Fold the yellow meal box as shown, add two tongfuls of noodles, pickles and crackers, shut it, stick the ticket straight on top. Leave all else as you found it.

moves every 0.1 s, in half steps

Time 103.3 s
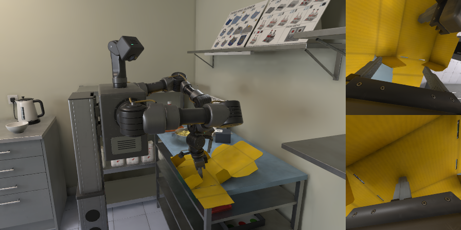C514 R534657526515598512491490599000e555559475 L535638564485597482405481474110e507541616

L448486484
L449494485
L451504487
L453510487
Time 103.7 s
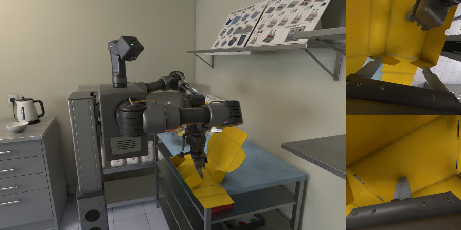C514 R534657526515598512491490599000e555559476 L524635561486597481405481474110e504540620

L456516487500500503500
L462522490500500500500
L472524494501500496500
L482524496503498492500
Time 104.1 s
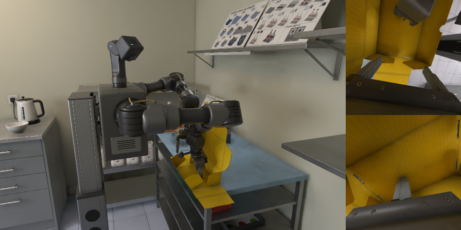C514 R534657526515598512491490599000e555559476 L517638558490598483405485474109e503542621

L493522499503498492500
L503518503503498492500
L514512506503498492500
L520510509504496490500
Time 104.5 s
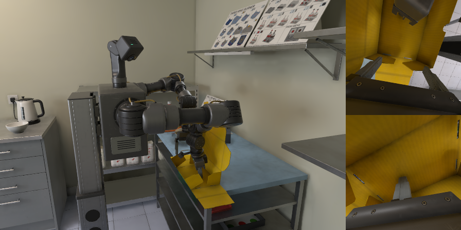C514 R534657526515598512491490599000e555559476 L517639558496599484404492473109e504542621

L523512509504496487500
L523514509504498487460
L514518506503500492460
L507520504501500496460
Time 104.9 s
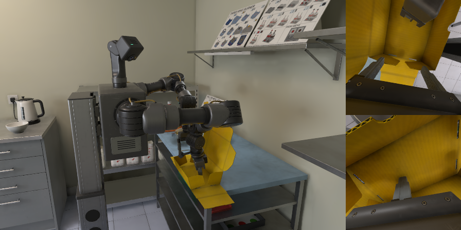C514 R534657526515598512491490599000e555559476 L520639559503599487404500471092e504542621

L503518503501500499460
L503512503500498500461
hold
L504504501500500500500
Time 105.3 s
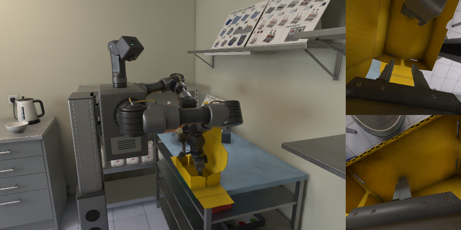C514 R534657526515598512491490599000e555559476 L520641560504599487404500471046e504543621

hold
hold
hold
L501506501
L501510501
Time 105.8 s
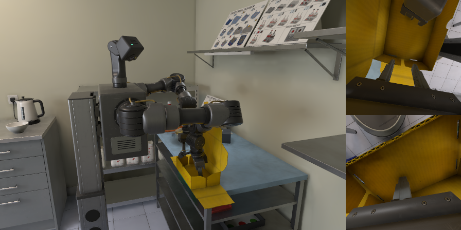C514 R534657526515598512491490599000e555559476 L520641560504599487404500471046e504543621

L501512501
L501514501
L501516501
L501518501
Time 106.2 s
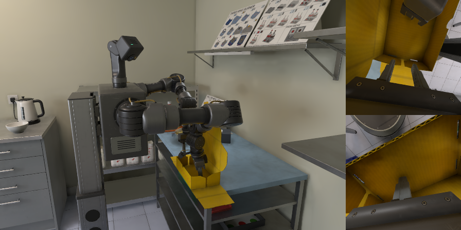C514 R534657526515598512491490599000e555559476 L520641559504599487404501471044e504544621

L501520501
L501522501
hold
hold
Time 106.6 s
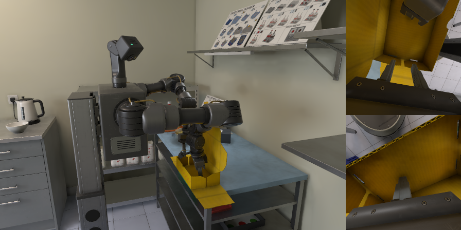C514 R534657526516598512491489599000e555559476 L520641559505599487404501471043e504544621

R500486494506500503500 L503520503499500501500
R499446487513504507500
R502414467521516516500
R500406443525530523500
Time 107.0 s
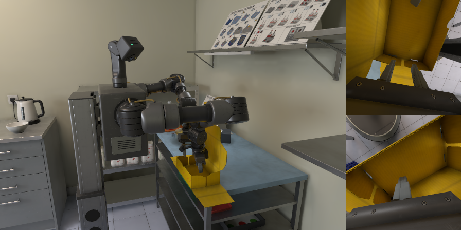C514 R533645521510597521499479598000e558553465 L520641560505599487404501471043e504544621

R502418425524546530500e514456340
R505432419522558534500e500466337
R506458427514576537500
R509484435503588540500
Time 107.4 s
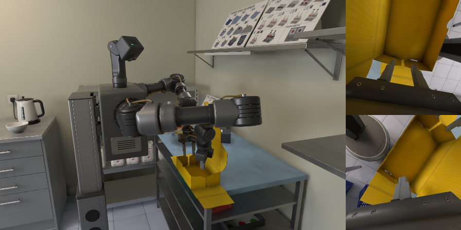C514 R534634507501595532538470587000e559546435 L520641560505599487404501471043e504544621

R510500439495594541500
R513504439494596540500
R512504438494596540500e479502425
R513504436495598538500e475502415
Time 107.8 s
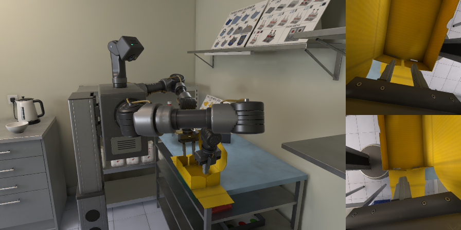C514 R535634493494595530594494535000e556547419 L520641560505599487404501471043e504544621

R513506439495596538500e471508419
R512510438495596538500e467512418
R508520431494594537500
R505532419493596538500
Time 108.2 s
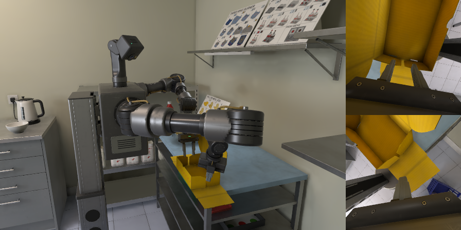C514 R537635481491594532596517476000e549549401 L520641560505599487404501471043e504544621

R499548411491596537500
R499558405488598534500
R496562402488598534500 L501520501
R496558408490590532500
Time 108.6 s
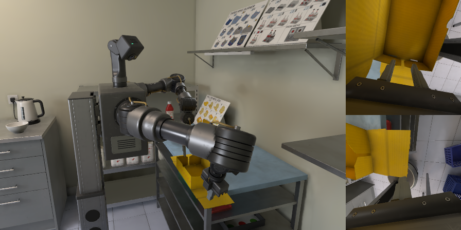C514 R536647460490594533544534417000e536557383 L520641560505599487404501471043e504544621

R498538441493558521500e458510454
R502516479496522507500
hold
hold
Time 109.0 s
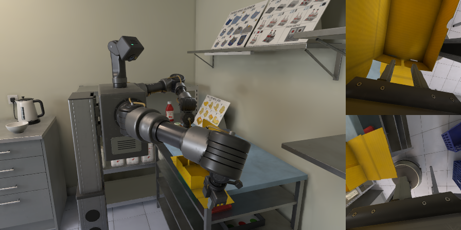C514 R536651454490594533527534410000e531559378 L520641560505599487404501471043e504544621

hold
R503502500500500500500
hold
R501506504
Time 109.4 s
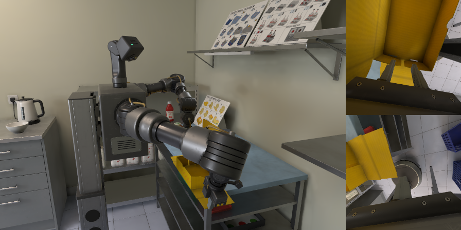C514 R536651454490594533527534410000e531559378 L520641560505599487404501471043e504544621

R498532513
R497562520
R496580524
R494576525501500501500
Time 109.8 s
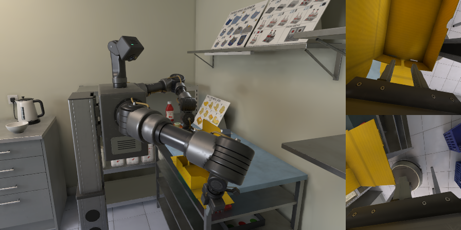C514 R535661458490594532527534410000e535564382 L520641560505599487404501471043e504544621

R494548525507500501500
R496516524511500503500
R497488520520500506500
R497476517528500509500
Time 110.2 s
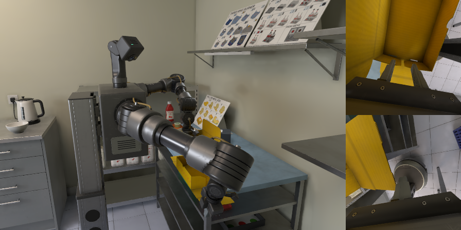C514 R533666462488591539526541413000e535569383 L520641560505599487404501471043e504544621

R496468518535500510500
R496466521532500510500
R497466525530500510500
R496472530524500507500
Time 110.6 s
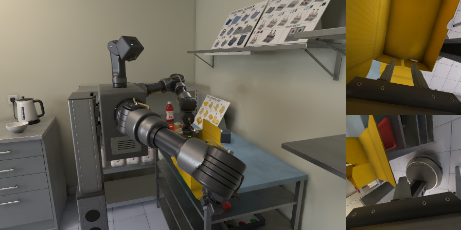C514 R532659465482577560522563426000e528569376 L520641559505599487404501471043e504544621

R491490540516500504500e507506507
R487506552e527514527
R484516564e538522541
R484510566e535522538
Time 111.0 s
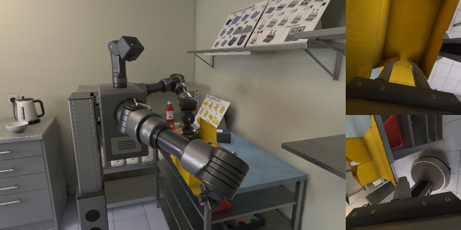C514 R530659473481574564521567429000e530570379 L521641560505599488404501471049e504544621

R490490555504500501500e525510528
R500472542506498503500
R518456530507500501500
R532452533507502499540
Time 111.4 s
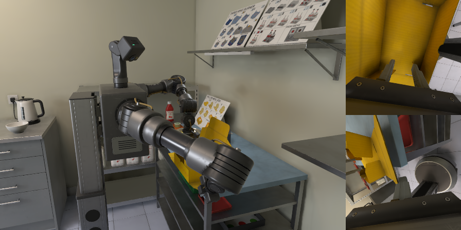C514 R531653482480571567521570432000e534570382 L521644560504599487404500471046e504546621

R542458540507506496540
R549466547507510493540
R549482541509512492540
R546490536510510493529
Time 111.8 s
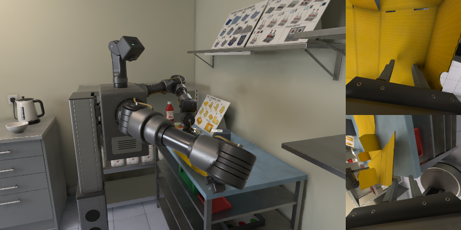C514 R541647490488568572520573434036e537569386 L521644560504599487404500471046e504546621

R532490536513510493500
R517482540513512493500
R503472540509510494500
R495464535506508494500
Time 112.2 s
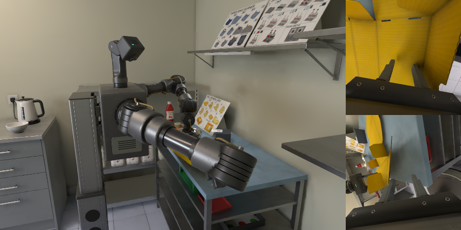C514 R544642498496563577518577438043e538572388 L520644560504599487404500471046e504546621

R496472524
R497490508500502497500
hold
hold
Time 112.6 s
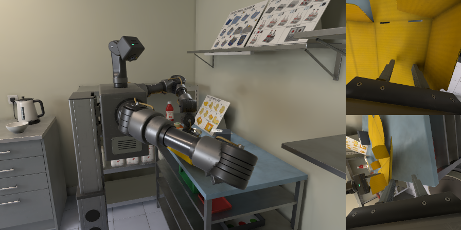C514 R544640500498563578519577438043e539571388 L520644560504599487404500471046e504546621

hold
R499500501
R500500497500500500460 L500496500500500500497
R506498475500500500460e489486483 L500468500500500500497
R515494449499498499460 L497436500500500500497
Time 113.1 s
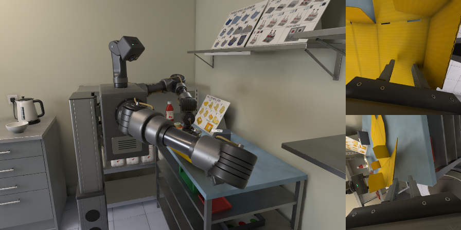C514 R544640497498563577519576438018e538570387 L521640560504599486404500471043e504544621

R513484439494486489500 L493416501e482426504
R506476446487470476500 L482416501
R503466460481450460500 L460420505501498501500
R503460472474436447500 L438432511504494504500
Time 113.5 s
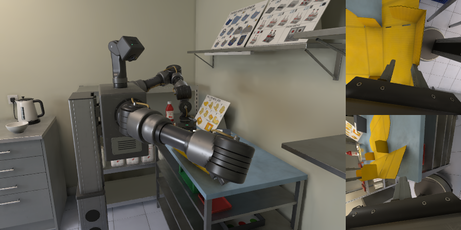C514 R546634487493571570548564440000e534563382 L515623560504599487405500470043e499530623

R502456482471430442500 L428460512513480513500
R500456486469428440500 L429486511520468520500
R500460492474422445500e538436547 L456500504517476517500
R500466497479418450500e535440550 L483502500508490509500
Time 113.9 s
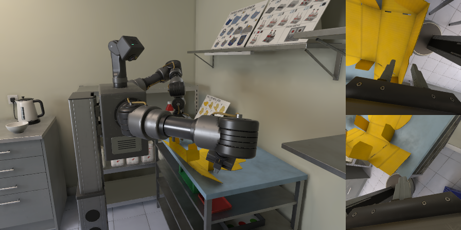C514 R546626484494585552592525469000e540551388 L504619562496600498411495455043e499522618

R500468508483416455500e532446553
R498470516485414456500e531452557 L500502503500500500500
R498468518485414456500e529448561
R497472517485420459500
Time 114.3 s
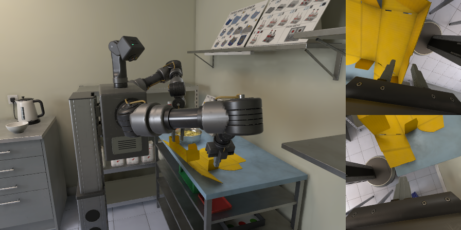C514 R546620487495592538596494527000e546541399 L504620562495600498411495455043e500522618

R499482510490450473500
R500494503497480489500
R500500500
R500500500500500500500
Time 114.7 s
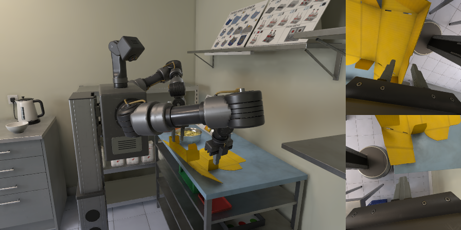C514 R546618487497594535590487542000e548537404 L504620562495600498411495455043e500522618

hold
hold
hold
R499500499 L499498499
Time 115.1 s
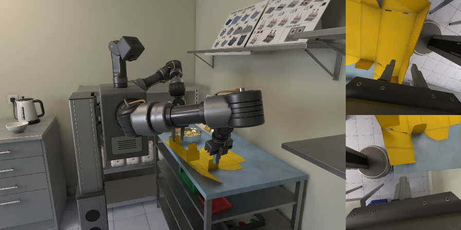C514 R546618488497594534590487542000e548537404 L504620562495600498411495455043e500522618

R497498497 L497498497
L497498497
hold
R500500500
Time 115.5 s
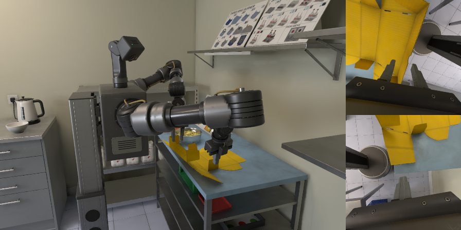C514 R546618487497594535590487542000e548537404 L503619562495600498411495455043e500522617

hold
hold
L484506504500506500487
L473512510500512500500
L477524511
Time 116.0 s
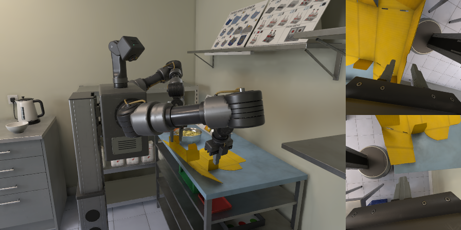C514 R546618487497594535590487542000e548537404 L501621563495600498409495458037e500523618

L491530506500504500462
L499522501
hold
hold
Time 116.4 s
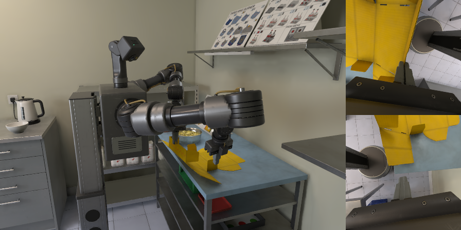C514 R546618487497594535590488542000e548537404 L500625563495600498408495460002e501527619

hold
hold
L503500497
L514502483500502500500e510494482
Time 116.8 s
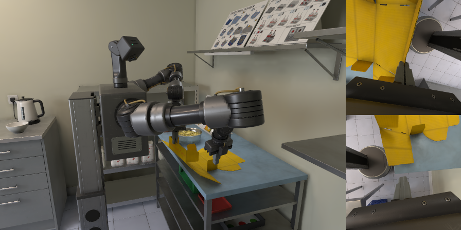C514 R546618487497594535590487542000e548537404 L500625563495600498408495460001e501527618

L526502466500506500500
L530500456500508500500
L531498455500508500500
L533500456500508500500
